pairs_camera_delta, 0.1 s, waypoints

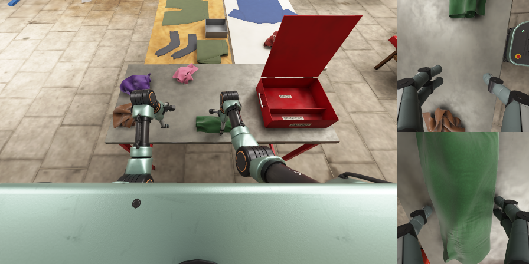R 137 -49 877, -1 44 90, 9 -90 43, 108, tips 0 -63 146, 12 62 147, -12 62 147. L -162 -76 770, 17 20 96, 2 98 -21, 70, tips 0 44 146, 12 -43 147, -12 -42 147. Base. Head 0 63. Camera 1637, 0 -45 -89

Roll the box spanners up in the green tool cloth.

R: position x=+0 y=+1 z=+0 rotation rx=+0.0 ry=-0.2 rz=+0.1 grip=-31 thumb thumb_x=+0 thumb_y=+20 thumb_z=+2 index index_x=+0 index_y=-17 index_z=+2 middle middle_x=+0 middle_y=-15 middle_z=+2 | L: position x=+0 y=-1 z=+0 rotation rx=+0.1 ry=+0.3 rz=-0.1 grip=+1 thumb thumb_x=+0 thumb_y=+0 thumb_z=+0 index index_x=+0 index_y=+0 index_z=+0 middle middle_x=+0 middle_y=+0 middle_z=+0 | base forward=+0 left=+0 turn_left=+0.0 | head pan=-0.1 tilt=-0.1
